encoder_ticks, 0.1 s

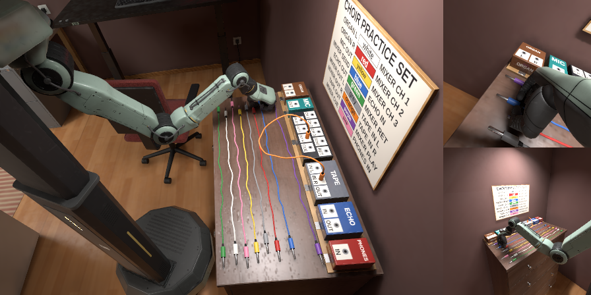R joints 48 27 91 3 -86 24, 549 -453 0, 19 23 -96, 41 -90 -13, 5, tips 22 39 129, 24 73 130, 8 53 90, -13 48 80. Torso joints 682. Base. Camera -319 -712 797, 57 32 -76, 36 -92 -12
2597,2357,3085,2082,1069,2321,5,22,39,129,24,73,130,8,53,90,-13,48,80,682,0,0,2048

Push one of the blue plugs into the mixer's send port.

2597,2357,3084,2082,1069,2321,0,22,45,129,24,68,130,8,53,90,-13,48,80,682,0,0,2048
